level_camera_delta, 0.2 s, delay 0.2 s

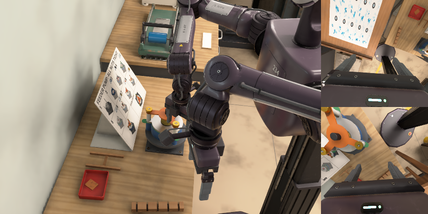R 106 998 1032, 0 100 0, 76 0 -65, 80. L 117 704 560, 0 100 0, -14 0 99, 110. Base. Camera 1245, 2 66 75, 100 -4 0

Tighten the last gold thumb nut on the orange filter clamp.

R503485455501457500500 L501500499500500500500 B500500500
